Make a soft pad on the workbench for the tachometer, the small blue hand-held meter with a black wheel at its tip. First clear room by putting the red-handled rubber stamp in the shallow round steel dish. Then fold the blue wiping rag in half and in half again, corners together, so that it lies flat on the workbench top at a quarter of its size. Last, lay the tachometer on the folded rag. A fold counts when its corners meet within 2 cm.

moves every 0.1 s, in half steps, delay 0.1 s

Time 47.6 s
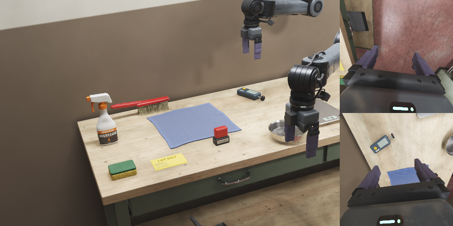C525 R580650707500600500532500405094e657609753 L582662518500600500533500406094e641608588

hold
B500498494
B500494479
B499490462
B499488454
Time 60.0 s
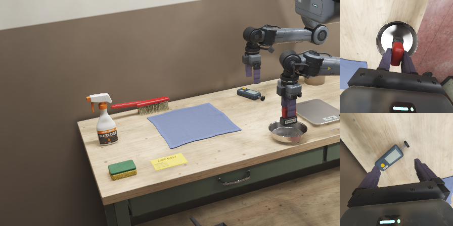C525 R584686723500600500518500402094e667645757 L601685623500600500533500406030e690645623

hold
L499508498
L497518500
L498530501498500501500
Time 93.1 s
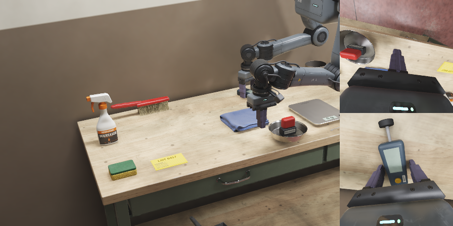C525 R580709732500600500423500437068e666645754 L570683596500600500406500465000e649652631

hold
R500500500500500500494
hold
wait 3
R500500500500500500494
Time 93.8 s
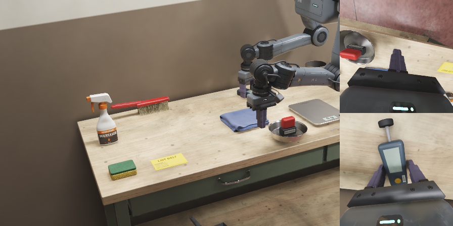C525 R580709732500600500423500437062e666645754 L570683596501600500406501465000e649652630

hold
R500500500500500500494
hold
R500500500500500500494
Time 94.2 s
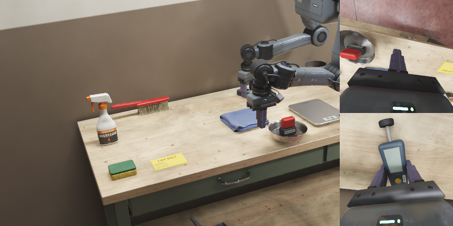C525 R580709732500600500423500437052e666645754 L570683596501600500406501465000e649652630

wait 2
R500498500
R500488497
R499474496
R498450494
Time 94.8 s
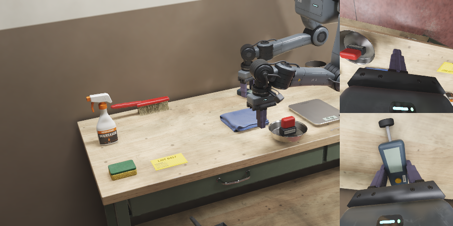C525 R580708732500600500423500437052e666645755 L570683596501600500406501465000e649652630

R495428484
R488426460500494500500
R481440436500490500500
R477464415499486498500
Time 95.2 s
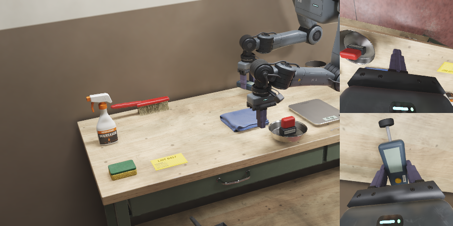C525 R579695727499600500424500435052e660646764 L570683596501600500406501465000e648652630

R474486402497482500500
R473496398497482500500
R475496399500482500500
R472496399500482500500
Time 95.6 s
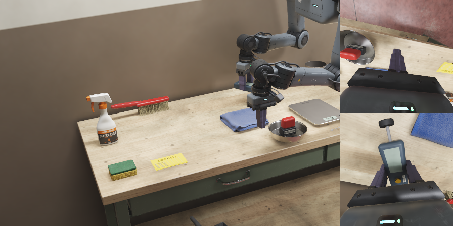C525 R573690707500600500432500426052e643650761 L570683596501600500406500465000e649652630

R472498399497482500500
R473498398497482500500 L500500500
R475496399500482500500
R473496401500482500500
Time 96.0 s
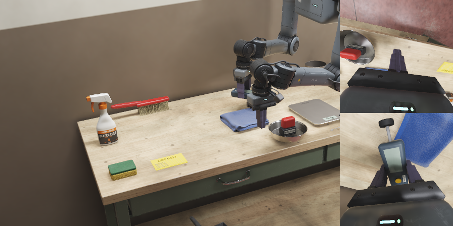C525 R568690684500600500443500418052e629653748 L570683596501600500406500465000e649652630

R474500405498482501500
R481518423498484501500
R486534445498490501500
R494536471
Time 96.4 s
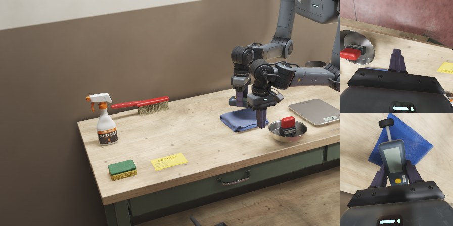C525 R562691664500600500455500411052e619651733 L570683596501600500406500465000e649652630

R498528491
R501516502
hold
R498500501
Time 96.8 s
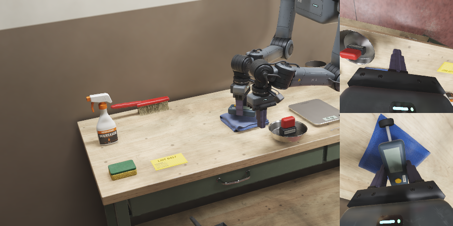C525 R561697660499600500456499410052e619651730 L570683596501600500406501465000e649652630

hold
hold
R500506500502498499500
R500516500
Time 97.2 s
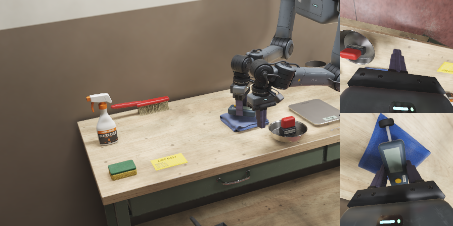C525 R561697660499600500456499410052e619651730 L570683596501600500406501465000e649652630

R497522500499500498500
R497524500
R500520500
R500516500500500500522
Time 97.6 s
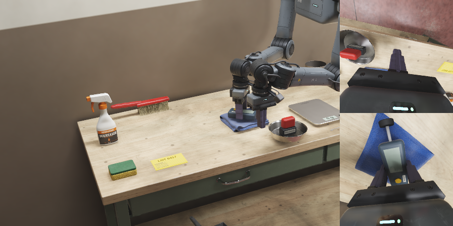C525 R561702660501600500457500410052e620651729 L570683596501600500406501465000e649652630

R498510501
hold
hold
hold
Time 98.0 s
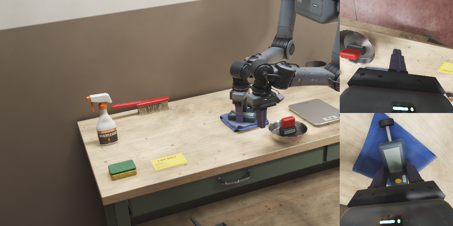C525 R561704660501600500457500410053e620651728 L570683596501600500406500465000e649652630

hold
hold
hold
hold
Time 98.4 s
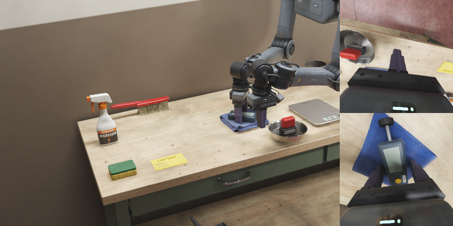C525 R561704660501600500457500410074e620651728 L570683596501600500406501465000e649652630

R500498500
R500488500
R500476500
R501456502
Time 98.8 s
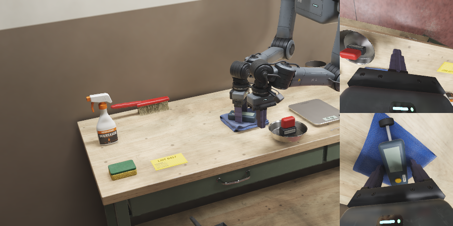C525 R561703660501600500457500410074e620651728 L570683596501600500406501465000e649652630

R502438509
R504434533
R508442561
R511460584
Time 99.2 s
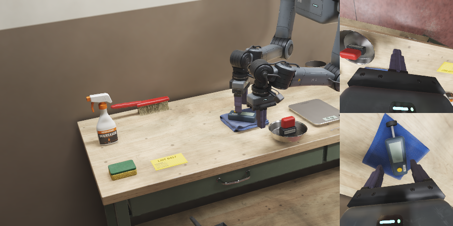C525 R561691663500600499457499410074e619651731 L570683596501600500406500465000e649652630

R512472591
R511480584
R510484572
R506488552
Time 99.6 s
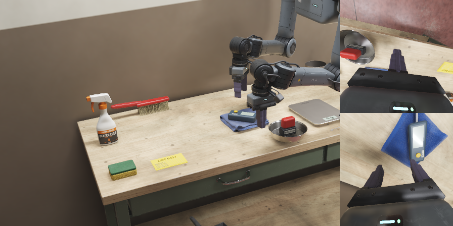C525 R564684682500600499457499410074e626653743 L570683596501600500406501465000e648652631

R504492530e514500511
R502496512e507500502
R500500503
hold
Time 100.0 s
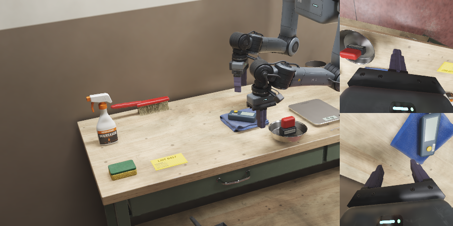C525 R565682690501600499457500410074e630653747 L570683596501600500406501465000e649652630

hold
L500500500500500500540
L500500500500500500540
L500500500500500500540
L500500500500500500540
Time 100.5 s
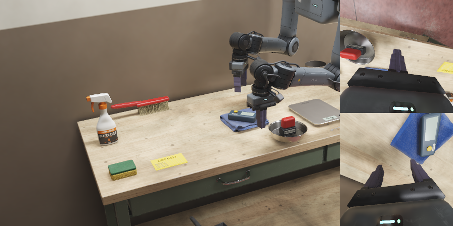C525 R565682690501600500457500410074e629653747 L570683596501600500406501465000e649652630

L500500500500500500540
L500500500500500500539
hold
hold
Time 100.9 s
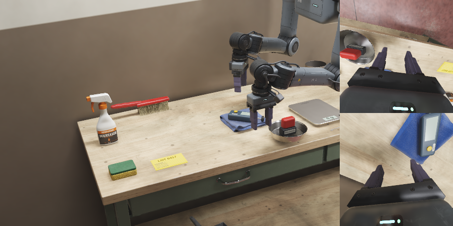C525 R565682690501600500457500410074e629653747 L570683596501600500406501465057e649652630

hold
hold
hold
hold
